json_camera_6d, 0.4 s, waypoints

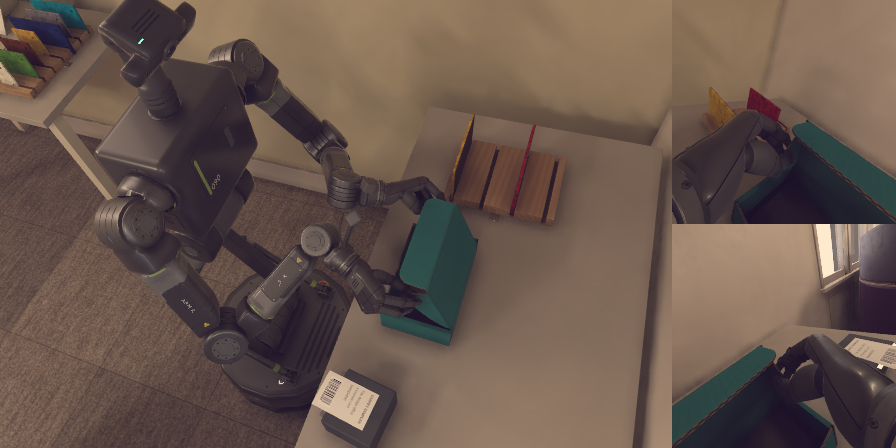R 153 151 1106, 91 28 31, 2 71 -70, 0, tips 19 40 123, 25 58 126, 6 51 123, -10 43 56, -22 42 51. L 231 -20 1208, 73 68 8, -67 73 -15, 0, tips 19 -40 124, 24 -58 126, 5 -50 124, -10 -42 56, -22 -42 51. Base. Camera 1174, -12 -54 -83
{"right": {"position": [0.153, 0.151, 1.106], "rotation": [0.415, -0.645, -0.642, 0.020, 0.712, -0.702], "gripper": 0.000, "thumb": [0.019, 0.040, 0.123], "index": [0.025, 0.058, 0.126], "middle": [0.006, 0.051, 0.123], "ring": [-0.010, 0.043, 0.056], "little": [-0.022, 0.042, 0.051]}, "left": {"position": [0.231, -0.020, 1.208], "rotation": [0.155, -0.057, -0.986, -0.666, 0.732, -0.146], "gripper": 0.000, "thumb": [0.019, -0.040, 0.124], "index": [0.024, -0.058, 0.126], "middle": [0.005, -0.050, 0.124], "ring": [-0.010, -0.042, 0.056], "little": [-0.022, -0.042, 0.051]}, "base": [0.000, 0.000, 0.000]}

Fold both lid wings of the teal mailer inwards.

{"right": {"position": [0.138, 0.164, 1.140], "rotation": [0.290, -0.738, -0.609, -0.039, 0.627, -0.778], "gripper": 0.000, "thumb": [0.012, 0.055, 0.116], "index": [0.022, 0.043, 0.120], "middle": [0.006, 0.050, 0.122], "ring": [-0.010, 0.043, 0.055], "little": [-0.022, 0.042, 0.051]}, "left": {"position": [0.215, -0.008, 1.242], "rotation": [-0.004, -0.076, -0.997, -0.598, 0.799, -0.059], "gripper": 0.000, "thumb": [0.013, -0.056, 0.117], "index": [0.021, -0.045, 0.121], "middle": [0.005, -0.044, 0.120], "ring": [-0.010, -0.043, 0.056], "little": [-0.021, -0.042, 0.051]}, "base": [0.000, 0.000, 0.000]}
